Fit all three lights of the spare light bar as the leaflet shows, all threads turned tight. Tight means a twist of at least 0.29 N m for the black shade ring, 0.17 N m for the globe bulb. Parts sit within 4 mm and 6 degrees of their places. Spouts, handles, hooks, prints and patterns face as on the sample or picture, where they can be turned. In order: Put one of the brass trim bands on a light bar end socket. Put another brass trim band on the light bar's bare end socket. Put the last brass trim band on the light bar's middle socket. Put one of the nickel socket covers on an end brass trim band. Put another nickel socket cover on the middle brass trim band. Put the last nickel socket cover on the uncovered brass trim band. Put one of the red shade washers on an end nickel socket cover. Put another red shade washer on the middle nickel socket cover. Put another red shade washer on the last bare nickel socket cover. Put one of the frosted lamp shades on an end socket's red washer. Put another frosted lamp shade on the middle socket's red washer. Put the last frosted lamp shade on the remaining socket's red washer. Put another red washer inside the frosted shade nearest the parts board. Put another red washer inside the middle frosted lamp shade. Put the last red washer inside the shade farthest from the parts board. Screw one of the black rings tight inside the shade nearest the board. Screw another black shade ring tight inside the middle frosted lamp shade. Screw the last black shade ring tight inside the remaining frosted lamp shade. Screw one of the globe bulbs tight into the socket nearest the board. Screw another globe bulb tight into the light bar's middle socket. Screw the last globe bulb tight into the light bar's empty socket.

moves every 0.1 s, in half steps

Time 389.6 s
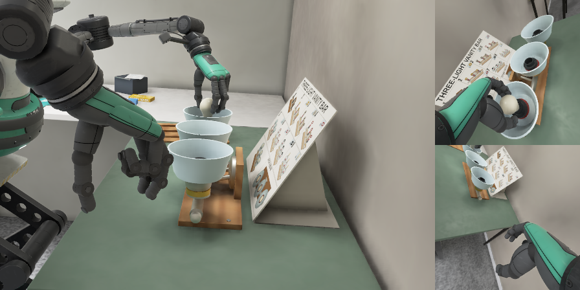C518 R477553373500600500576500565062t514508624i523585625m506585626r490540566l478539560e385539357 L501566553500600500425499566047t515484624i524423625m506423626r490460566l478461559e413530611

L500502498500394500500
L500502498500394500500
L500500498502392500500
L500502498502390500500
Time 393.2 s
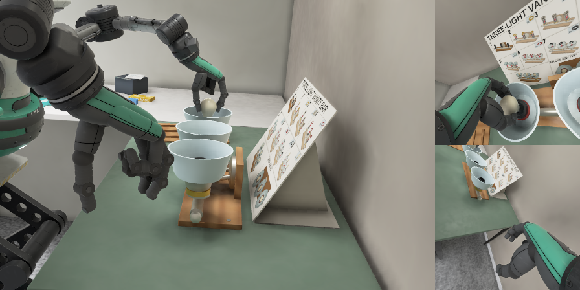C518 R477553373500600500576500565062t514508624i523585625m506585626r490540566l478539560e385539357 L501567553499600500405499468035t516479624i524429625m506429625r490459557l479459552e421522607

L498500500498612500500t499490498i499507499r499499499l500499499
L498500500498612498500
L498500500496610498500
L498500500496608500500t499490498r500498499
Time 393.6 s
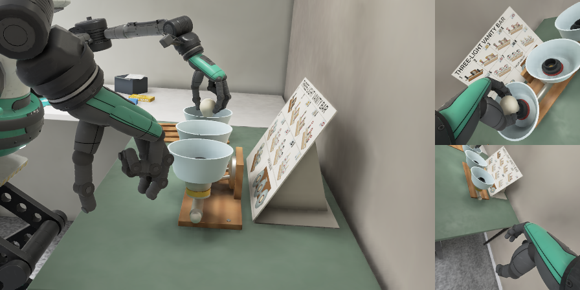C518 R477553373500600500576500565062t514508624i523585625m506585626r490540566l478539560e385539357 L501567553500600501411499545035t515479624i524429626m506428625r490458556l478458551e411532611

L500502500496608500500
L500500500498610500500e539476484
L500500500498610502500
L500500500498612500500
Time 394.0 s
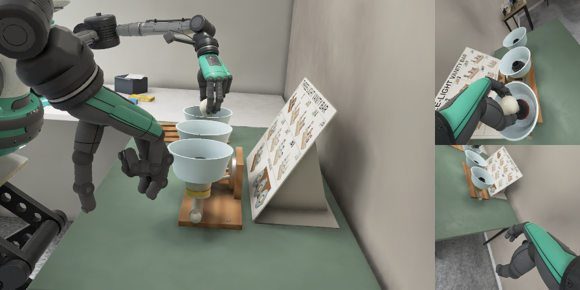C518 R477553373500600500576500565062t514508624i523585625m506585626r490540566l478539560e385539357 L501567553499600501468499595035t515479624i524430626m506429625r490457556l478458551e419529609

L500502500498612500500e582476459
L500500500498612500500
L500500500500612500500e588478440
L500502500500612500500
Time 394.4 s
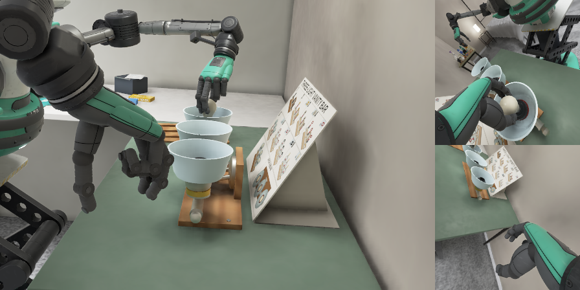C518 R477553373500600500576500565062t514508624i523585625m506585626r490540566l478539560e385539357 L501567553500600500546500589035t515479624i524430626m506429625r490457556l478458551e436525599

L498502500500612500500e575478433
L500502500500612500500
Re502502500 L500502498500608500500e547460432
L500502498500602500500e533430427
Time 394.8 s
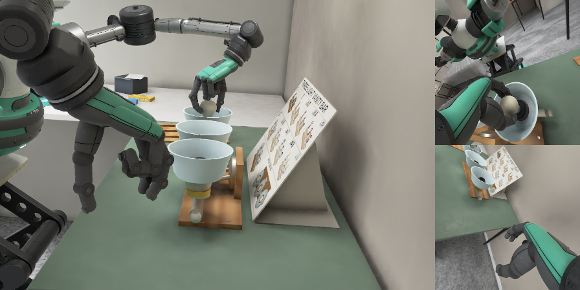C518 R477553373500600500576500565062t514508624i523585625m506585626r490540566l478539560e385539357 L501567553500600499595501531034t516479624i524430625m506430625r490457556l478458551e449521586

L500498500502574500500e514430441
L498498502502536500500
hold
L500500504t495489498m500503500
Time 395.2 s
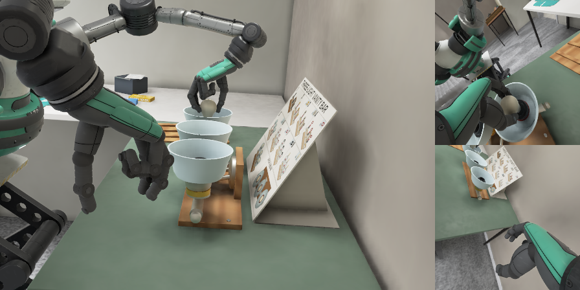C518 R477553373500600500576500565062t514508624i523585625m506585626r490540566l478539560e385539357 L501567553499600499600501507034t518479624i524430626m506431625r490457556l478458551e451513579

hold
hold
L500500502502526498500t496483496i499510498m500507498e499478484
L500500502500562498500t496480495i499511498m500509497e499462470
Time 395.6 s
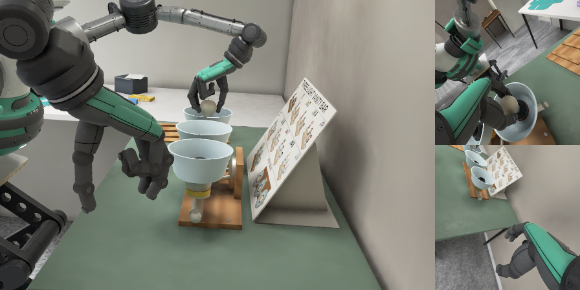C518 R477553373500600500576500565062t514508624i523585625m506585626r490540566l478539560e385539357 L501567553500600500600500495033t517478624i523430626m506430625r490457556l478458551e451511578

L498500500500564500500t496478494i499513497m500511496
L498500500500536500500
Lt494478494
hold
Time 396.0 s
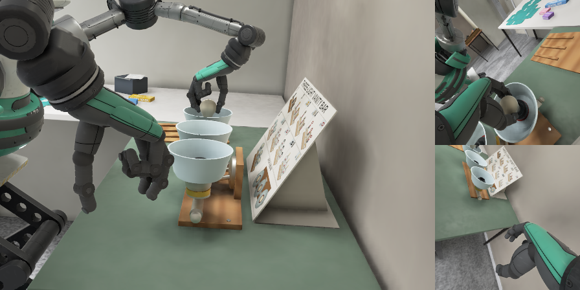C518 R477553373500600500576500565062t514508624i523585625m506585626r490540566l478539560e385539357 L501567553500600499596500473032t519478624i524430626m505431625r490457556l478458551e451508575

Lt495480495i499512497m501509497
L500498500502500500500t496490498i500506499m501504499
L500498500502498500500t500500499i500499500m500499500
L500500500500496500500t500501500e498492494
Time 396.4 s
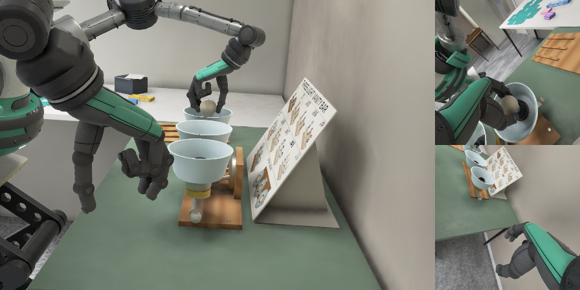C518 R477553373500600500576500565062t514508624i523585625m506585626r490540566l478539560e385539357 L501567553500600500597500475035t519480624i524429626m505430626r490457556l478458551e451508575

L500500500500496500500t500501500i499499500m500499500
L500500500500492500500t500502500i500498500m500498500
L500500500500484500500t500503500i500497500m500497500
L498502500500458500500t498505500i500493499m500493499r500501502l500500502e499520520
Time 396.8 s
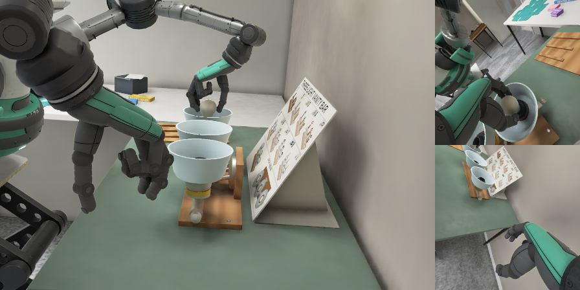C518 R477553373500600500576500565062t514508624i523585625m506585626r490540566l478539560e385540357 L501567553500600500599500484041t519482624i524426626m505426626r490457556l478458551e451508575

L498504500500424500500t497503500i500495499m501495499r500502506l501502505e496542542
L500504502500400500500t497501500i500498500m501497500r500501504l501503504e482546557
L500502504500390500500r500503504l501502504
L500502502500388500500r500502504l500500503e455534570
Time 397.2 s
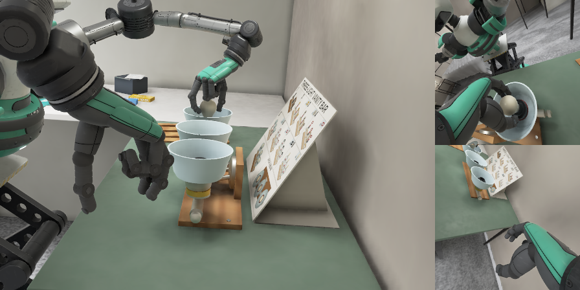C518 R477553373500600500576500565062t514508624i523585625m506585626r490540566l478539560e385540357 L501567553500600501585500552047t516484624i524422626m506422625r490460562l479461556e448516584

L500500500500390500500l500500503
L498502500500390500500e429530575
L498502500500390498500r500499502
L500500500500390498500l500500501
